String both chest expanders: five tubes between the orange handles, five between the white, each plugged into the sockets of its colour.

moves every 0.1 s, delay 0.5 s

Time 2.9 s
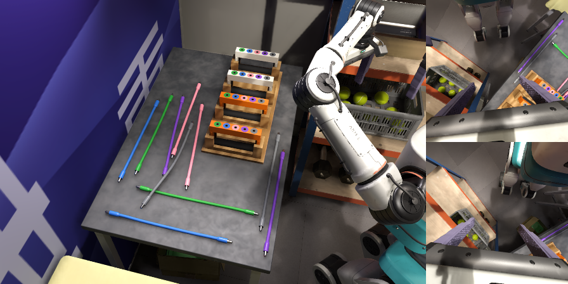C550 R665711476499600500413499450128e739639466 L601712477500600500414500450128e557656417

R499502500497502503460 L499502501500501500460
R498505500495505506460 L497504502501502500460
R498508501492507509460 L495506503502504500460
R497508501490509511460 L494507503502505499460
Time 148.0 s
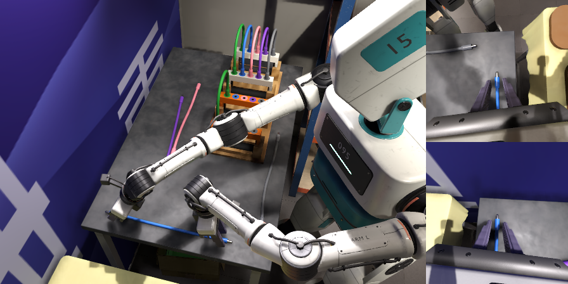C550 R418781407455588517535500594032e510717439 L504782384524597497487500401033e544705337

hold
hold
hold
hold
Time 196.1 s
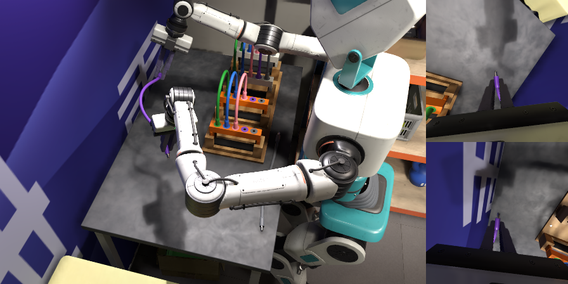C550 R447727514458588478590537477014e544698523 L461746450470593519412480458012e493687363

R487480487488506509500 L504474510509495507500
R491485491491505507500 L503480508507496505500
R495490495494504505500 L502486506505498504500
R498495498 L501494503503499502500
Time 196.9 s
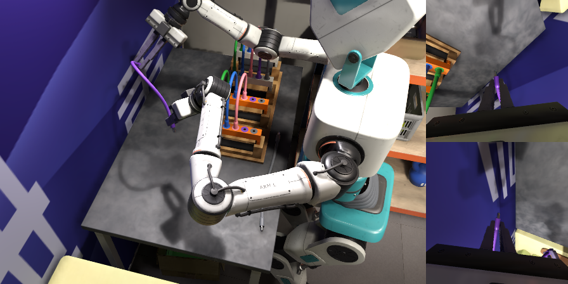C550 R436707502432565465571546447014e544704522 L465723457448577536425478438013e495682358

B491500498
R500500500 B478500494
B463500490
R502497499500500501500 B452501487
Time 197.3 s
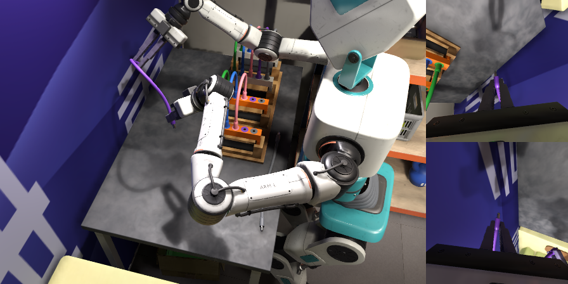C550 R435706502432564465571546446014e544704522 L465723457447577537425478438013e495682358

B445501486
B443501486
B447500486
B456500488
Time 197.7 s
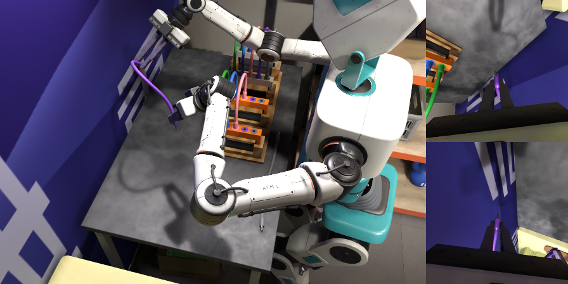C550 R441707501432564465571546446014e554704520 L471723456448577537424478439012e502682357

R499501501 B468500491
B483501495
hold
hold
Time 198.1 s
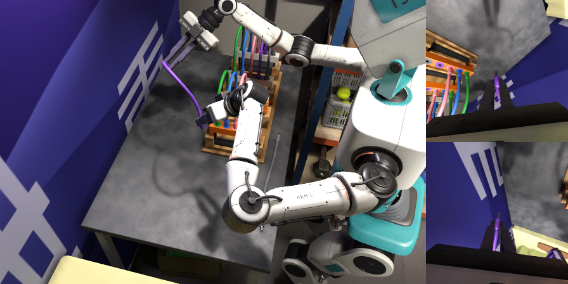C550 R467706498430564468568546443014e580704512 L494722452449577539422478442012e521682351

hold
hold
hold
hold
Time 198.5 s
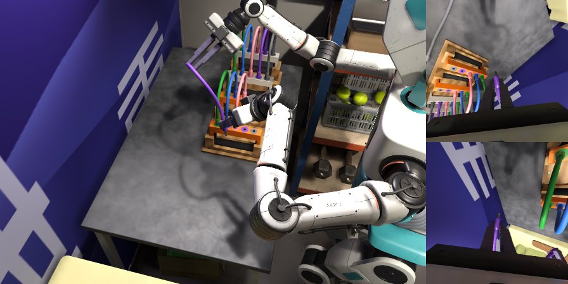C550 R479706496429564470566546441014e590704509 L506722449450576541420478444012e528682349

hold
hold
hold
hold
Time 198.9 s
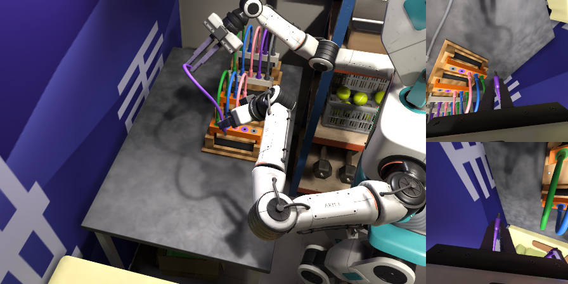C550 R479706496429564470567546441014e589704509 L505723450450577540420478444012e527682349

R502499503497502503500 L501498503502499501500
R504498505494504506500 L503495506503498502500
R508498509492506508500 L505493510505497503500
R511496511490507510500 L505492513507497504500
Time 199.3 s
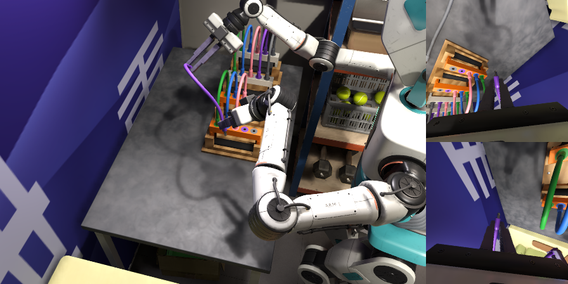C550 R479706496429564470567546441014e589704509 L505723450450577540420478444012e527682349

R514496512489508511500 L506492513508497504500
R516496512489509511500 L507492513508496504500
R518495512489509511500 L508494513507496504500
R521495514489510510500 L508496512507497504500
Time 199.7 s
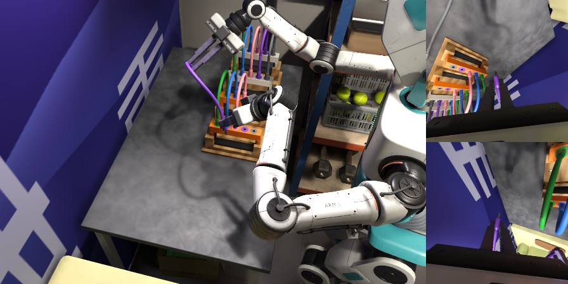C550 R481706499423556470559546434014e592713511 L506721452447573542423479440012e527682351

R525496516489510509500 L508497512508497504500
R529497518489510509500 L509499511509497505500
R535500520489510508500 L511503512509497505500
R541504521489510507500 L512507511509496505500
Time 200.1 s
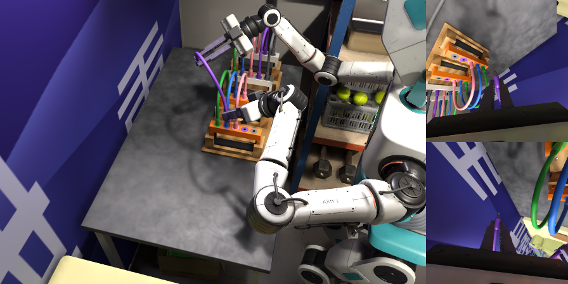C550 R486704503412540473544544422014e602730513 L509718457441566547427481435012e526682355

R543510518490509504500e535532489 L513511511509497505500e498511518
R543517513490506502500e535529487 L514515509509498504500
R541526507491503500500e538526487 L513519508509498504500
R537535501492501498500 L512522508508498504500
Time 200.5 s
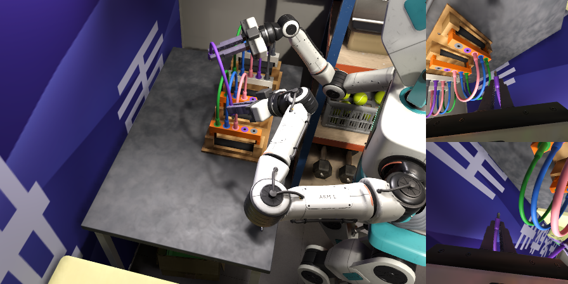C550 R498703510404523482525534410014e614745512 L513717462435556552431485429012e525686360

R530541495492499496500 L510523508508499504500
R524544489492498495500 L508523508508499504500
R517545484493497495500e531514478 L506523508508499503500e503522513
R512542482493497496500e525512477 L504522508507499503500
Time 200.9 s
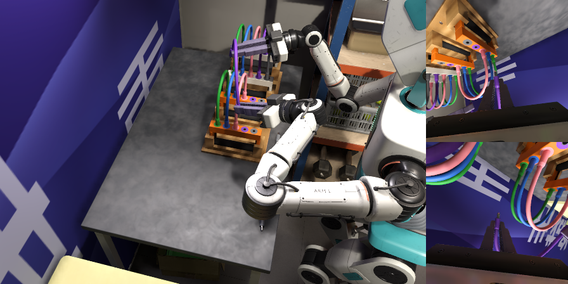C550 R520710517402515491512519403014e630758507 L519724467429542556435491424012e524692368

R508533484494497497500e519508482 L503517505505500503500
R505523488496498497500 L503512503503500502500
R502512493 L502506502
hold
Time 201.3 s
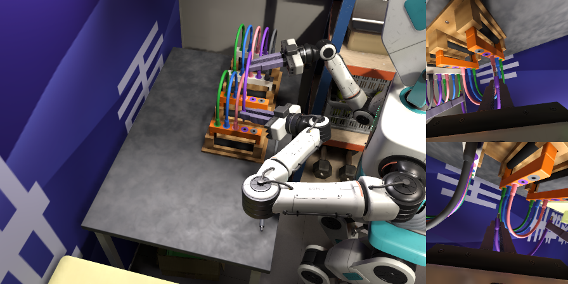C550 R531728513403520487515507401014e647766499 L523734471425531559437497422012e525703374

R500500500
hold
hold
hold
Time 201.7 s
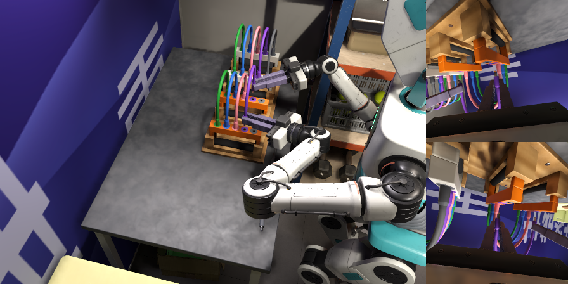C550 R533739508404522483518500402014e653768493 L524739472424526560438500422012e526708376

R499500501
hold
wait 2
R500502500 L500502500
R500505500 L500504500
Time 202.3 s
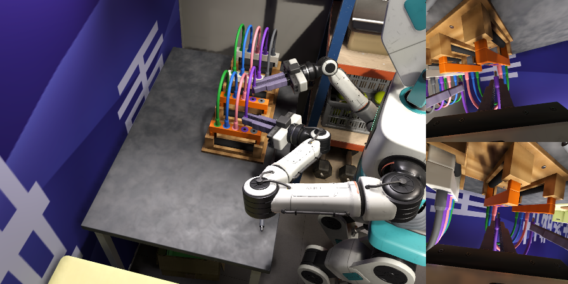C550 R533739508404522483518500402014e652768493 L524740473424526560438500422012e526708376

R500509499499500501500 L500507500
R500511499 L500510500
R500510500500500500500 L500510500
R500508500 L501509500
R500509500 L501508500
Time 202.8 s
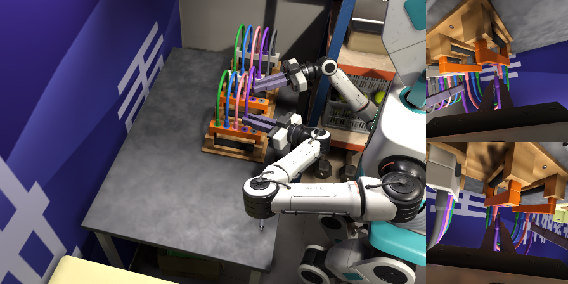C550 R533740508404522483518500402014e653768493 L524740472424526560438500422012e526709376

R500509500 L500508500
R499512502500500498500 L499511499499500499500
R499518502500500496500 L499516499497500497500e500501500
R498523504500500495500 L499520498496500496500e500500500
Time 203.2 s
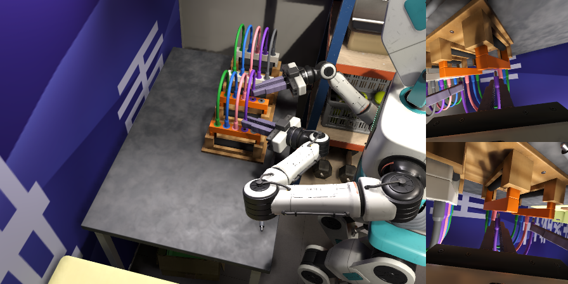C550 R533744508404521483518500402014e655769491 L524744472424526560438500422012e527711376

R498524504500500494500 L499521498495500496500
R498530505500501492500 L499526497494500495500
R497534505500501491500 L498529496493499494500
R497535505 L498530496
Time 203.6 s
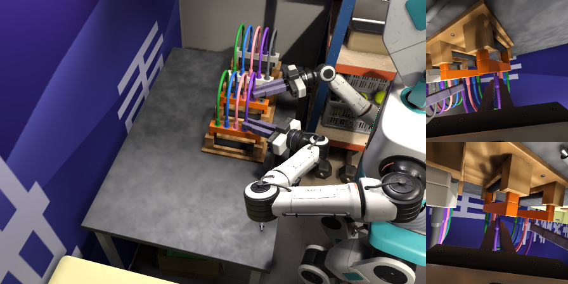C550 R533745508404520482518500402014e656769491 L524746472424525560438500422012e527712376

hold
hold
hold
hold
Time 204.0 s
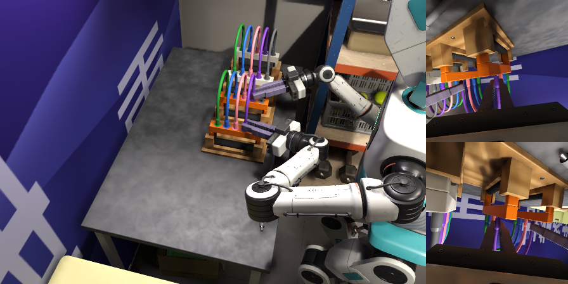C550 R533747508404520482518499402014e657769491 L524748472424525560438500422013e528713376

hold
hold
hold
hold
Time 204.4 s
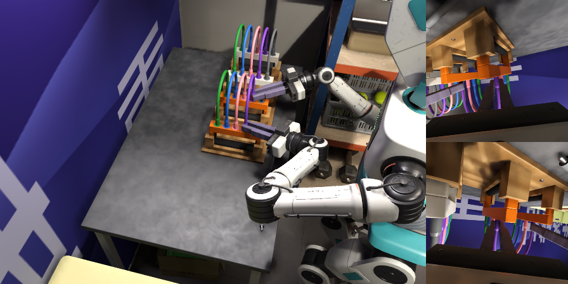C550 R533748508404520482518498402014e657769490 L524748472424525560438500422012e528714376

hold
R498520504501501493500 L498519498494500496500
R499513503502501495500 L499512499496500497500
R499505502502501497500e497501498 L499506500498500498500
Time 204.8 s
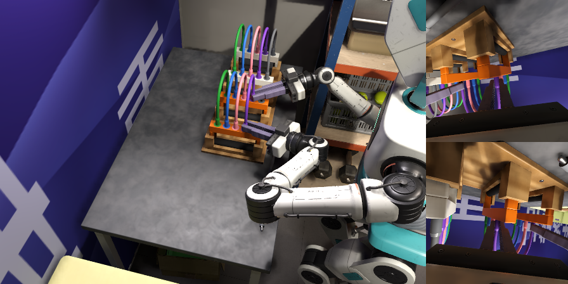C550 R533749508404520482518498402014e657769490 L524748472424525560438500422012e528714376

R500498501501501498515e496500498 L499500500499500499515
R500497501501500499500e497499500 L499499500
Re498498501
R500497501 L499498500500499500500
hold
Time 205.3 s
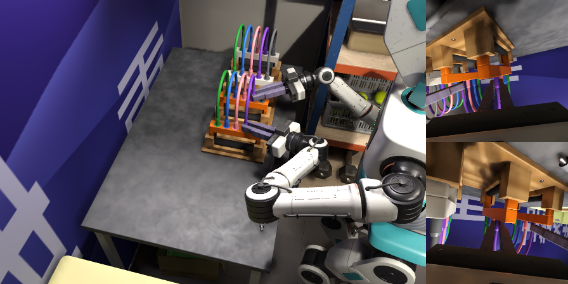C550 R533749508404520482518499402014e657769490 L524748472424525560437500422012e528714376

L500501501500500500500
R502501500 L501501499
R511500500 L508499495
R520498502 L514496491500501499500e500498500
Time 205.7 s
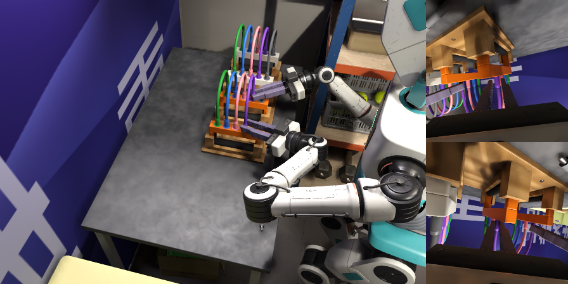C550 R533748508404521482518500402029e656769490 L524748472425526560438500422027e527713376

R522495504500501500500 L515494489499501499500e499495500
R518491508502503500500 L510494488497501499500
R508483515505505500500 L501497487493501498500
R497475522508506501508 L491497485489501498508
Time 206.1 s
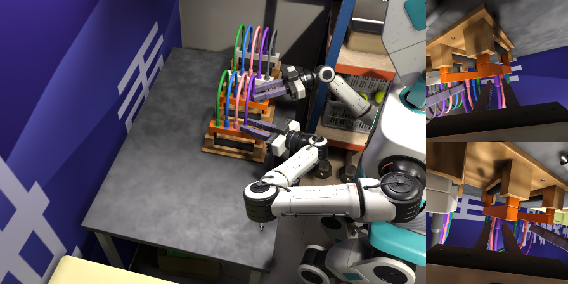C550 R534747508404521482518500402029e658769490 L524747472424526560438500422027e528714376

R486468526511508501500 L484499484486501497500
R479464527513509500500e461494520 L481502484484501496500
R473463522513508499500e453490520 L480504486484502496500
R468465515512507498500 L480506490483503496500
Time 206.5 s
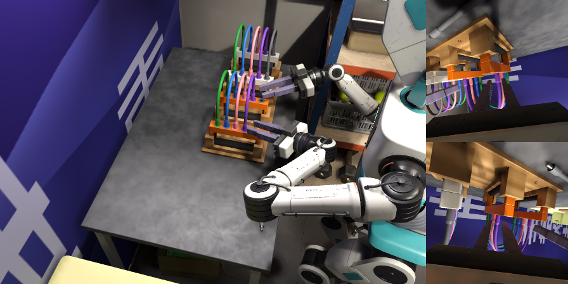C550 R542744511403522486515502401029e663769491 L530745467426529560436498423027e527710374

R464468508512506496500 L480507495483504496500e499476492
R461471502511505494500 L480508498483505495500
R459473498511503492500 L481509499483506495500
R459475497511501491500 L483509500484507495500
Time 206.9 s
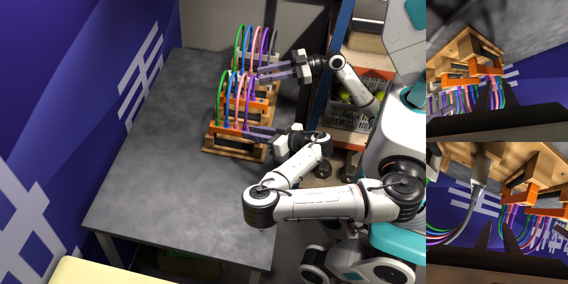C550 R535729522403523501503519402037e648766500 L523745460429545554435485426035e525701365

R462477496511499489500 L484509501485507494500
R467479494511497488500 L484509501485507494500
R473483493511495487500 L485508500486508495500
R478487493511494487500 L486508499487508495500
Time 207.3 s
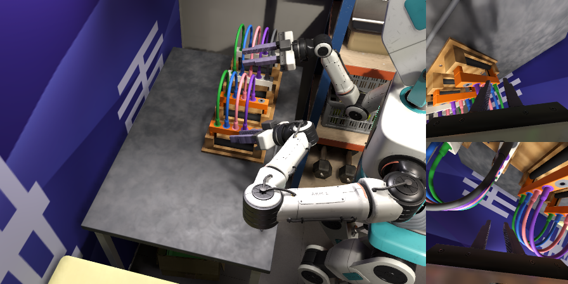C550 R519716525405529513498536407037e625755508 L514748458435562544429471436035e524692362

R482489493511493487500 L487508499488507495500
R486491495511493487500 L488508499488507495500
R490492497510493487500 L488508498489507496500
R493493498509493488500 L488507498490507496500
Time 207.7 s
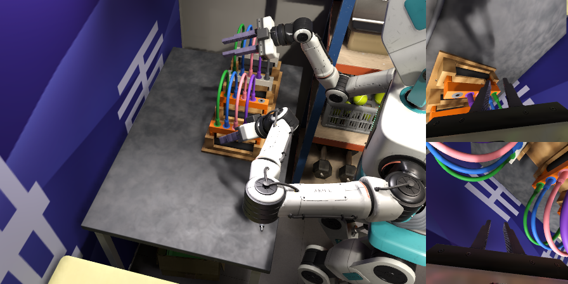C550 R502705523412544517510553415037e606736513 L506752459447578534419464454035e525687364

R495494499507494491500 L491505498492506497500
R497496500505496495500 L495503499495504498500
R499498499503498497500 L498502500
hold
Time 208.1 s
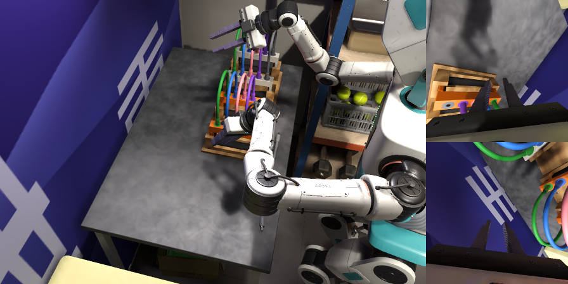C550 R496701521419556517527561425037e597719515 L501755458455586525413463468035e525685368

hold
hold
hold
B494500502
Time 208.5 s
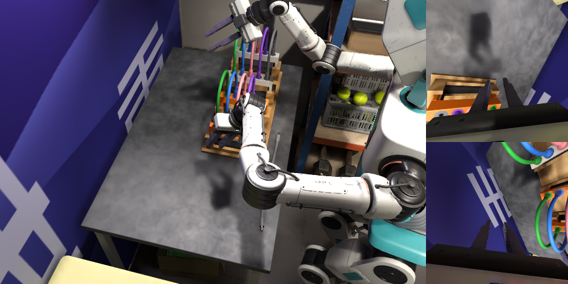C550 R494699521426565517540564434037e594711515 L498757458460590520409464479035e525685370

B482500505
L501499499500500500500 B468500508
B456500511
B448499513
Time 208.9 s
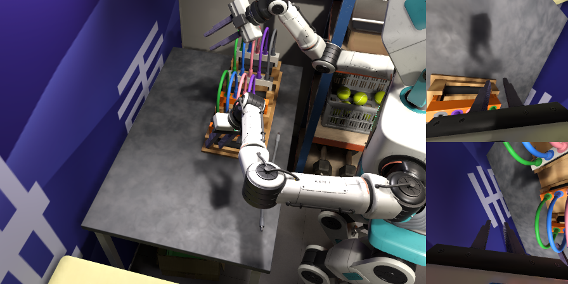C550 R494699521426565517540564434037e594711515 L498757458460590520409464479035e525685370

B442499515
B438499515
B437499516
B439499515
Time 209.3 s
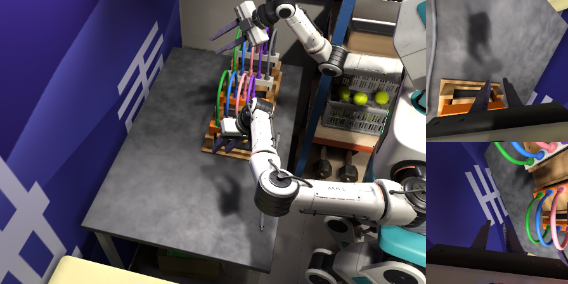C550 R503699512425565516542564435037e603711508 L508757449460590519409465477035e537685362

R500501501 B445499514
B453500512
B464500510
B476500506
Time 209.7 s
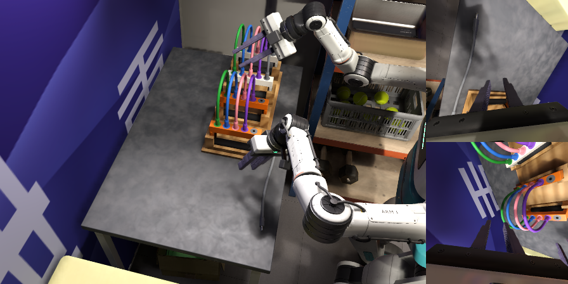C550 R522699493425565512545564437037e622711494 L530757431459590517411465472035e563685346

B488500503
hold
hold
hold
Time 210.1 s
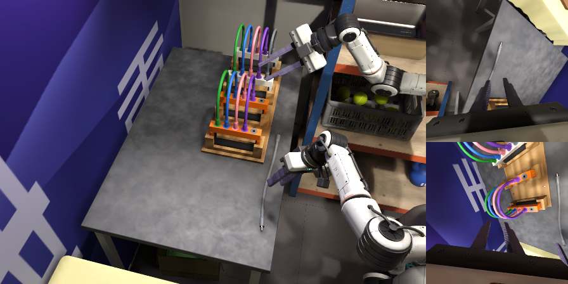C550 R539698479424564509547564439037e639711484 L549757417458590516412464469035e585685333

hold
hold
hold
R499510501502498497500 L498502499498501499500
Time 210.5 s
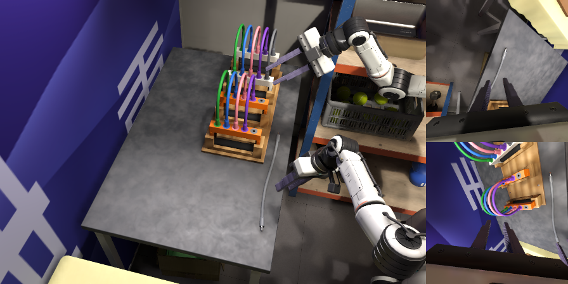C550 R541699478424565509547564439037e641711483 L551757415458590515412464469035e588685331

R499522501505496493500 L495504497496503497500
R499533503508495490500 L492506496494504495500
R499540503510493488500 L491506495493505494500
R501543504510492486500 L491506494492505494500
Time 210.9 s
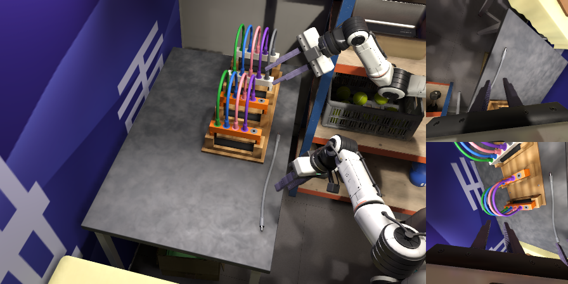C550 R541699478424565509547564439037e641711483 L551757416458590515412465469035e588685331

R502543504510493486500 L491507493492505494500
R503541504510493486500 L491507493492506493500
R504540504510493486500 L490507493492506493500
R505539505510493486500 L491507493492506494500
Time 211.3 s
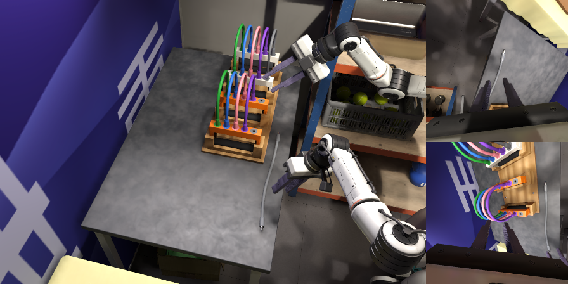C550 R540712479433574511560562450037e641712483 L548759414465593510408468477035e588686335

R506539505510493485500 L491506492492505494500
R508536505510493485500 L491505491492505494500
R510534505510494486500 L492506491493506494500
R512534505509494486500 L493506491493506495500
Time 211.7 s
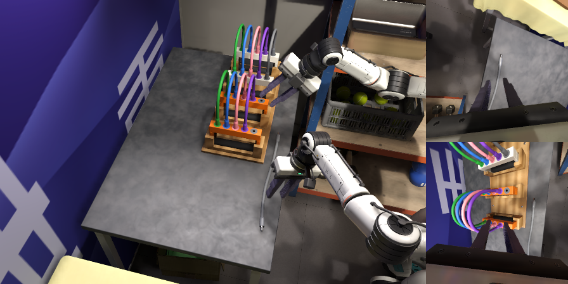C550 R542730481449584516578553467037e640712481 L544762411475597501404476488035e588687341

R514532504509494485500 L493505491493505495500
R516530504510494485500 L494505491493505495500
R517528504510494485500 L494505490493505495500
R518526503509495485500 L494505490494505495500
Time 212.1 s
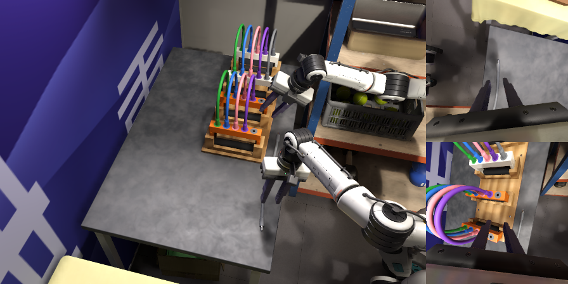C550 R545746483466591525591538482037e638710476 L540765407485598491401484499035e588690349

R518522502508495486500 L495504491494505495500
R515517502507496489500 L498503492495504496500
R511512501505498492500 L500501495497503498500
R506505500 L499500497
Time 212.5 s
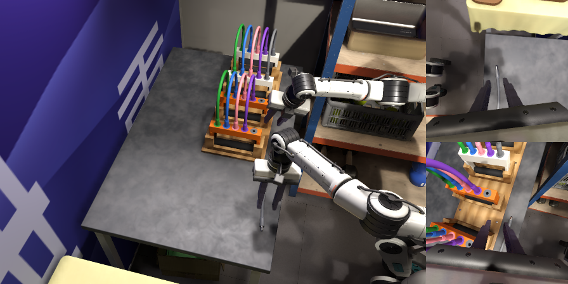C550 R552760485485592536598518495037e636710470 L538767403492598482401493508035e590692357

hold
R500500501500500500500
hold
R500500499
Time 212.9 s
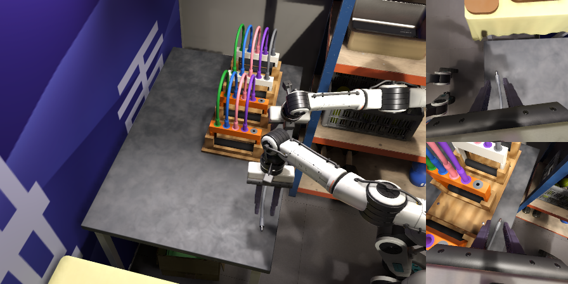C550 R558768486498589545600501502037e634710464 L537769400496597475401500515035e592695364

hold
hold
hold
hold
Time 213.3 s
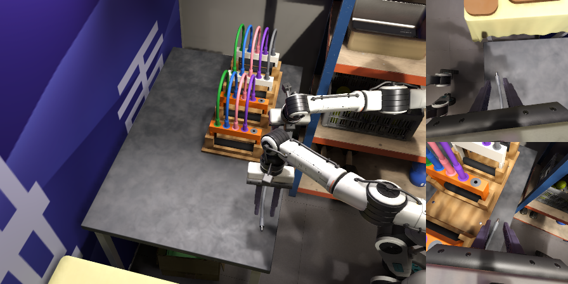C550 R559768486499589546600500502037e634710464 L536769400496597475401500515035e592695364

hold
L499500500
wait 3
R499505499500497500500 L499506501500502500496
R498512499500495500500 L498513501500504500500
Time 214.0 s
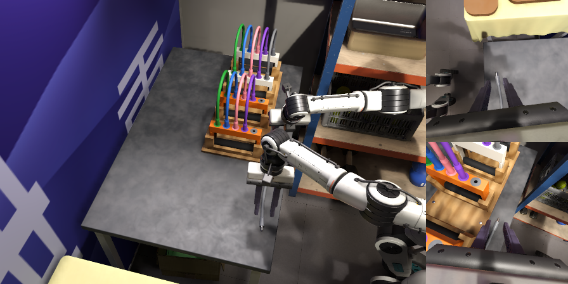C550 R559768486499589546600500502037e634711464 L536769399496597475401500515035e592695364

R498520499500496500500 L498520500
R499524499500497500500 L499524499500502500500
R499523499 L499522500500502500500
R500518500 L499518500
R500512499 L500513501
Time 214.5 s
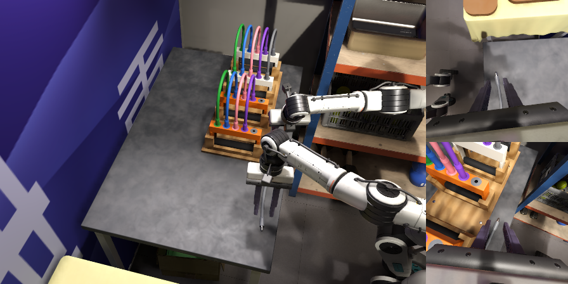C550 R559770485498589546600500505037e635713465 L536770400496597475401500517035e593696365

R500509499 L500509500
hold
hold
R500500500 L500500501500500500468
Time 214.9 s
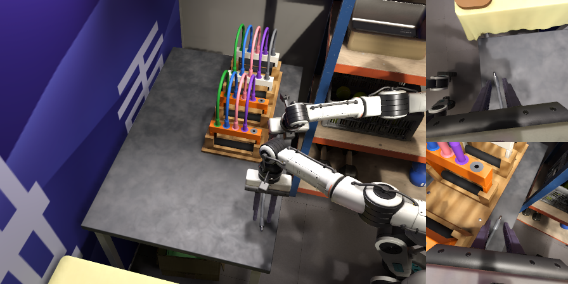C550 R558779485496589546600500509037e635716463 L535780400495597475402500520031e594702368

hold
hold
hold
hold
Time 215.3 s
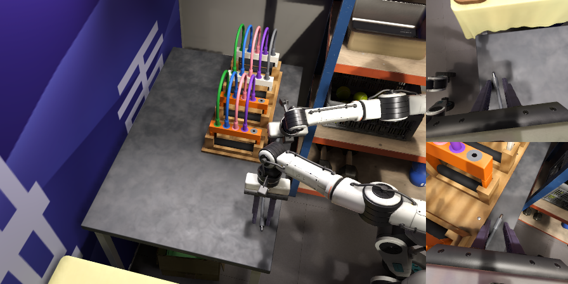C550 R558782485496589545600500509037e635716462 L535783400495597475402500520031e595703368

hold
R500500501500500500464
hold
R500500500
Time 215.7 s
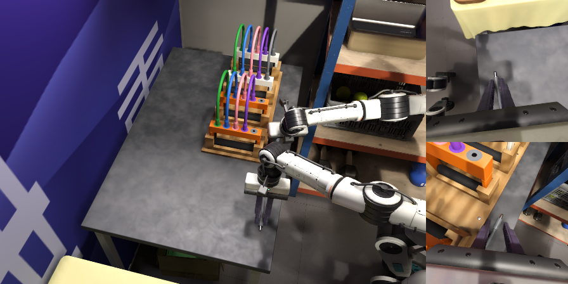C550 R558782485496589545600500509037e635716462 L535783400495597475402500520013e595703369

hold
hold
hold
hold
hold
